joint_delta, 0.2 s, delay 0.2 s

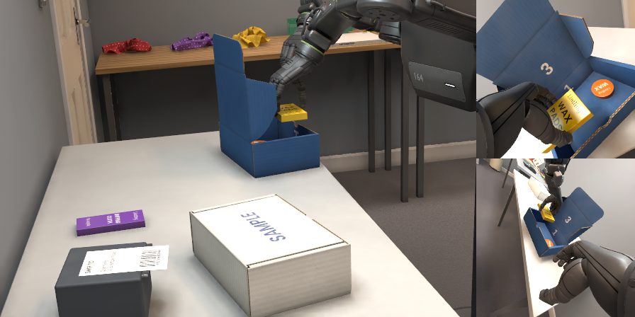R joints 109 126 -88 140 110 -70 -19, 278 -359 953, 7 5 -100, 82 57 9, 53, tips 12 7 104, 18 72 105, 3 73 105, -10 73 102, -23 72 91. L joints 113 3 -104 109 71 -78 103, 429 -109 923, 0 1 -100, -99 13 0, 54, tips 12 -5 105, 18 -71 105, 3 -71 106, -10 -71 102, -23 -68 92. Torso joints 609. Base. Camera 998 1267 1270, -30 -91 -29, -94 33 -7

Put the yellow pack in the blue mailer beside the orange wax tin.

R500501499501500501499500t500500500i500500500m500500500r500500500l500500500 L485449495384519486501485t500491500i500505500m500502499r500502500l500500500 B500500500
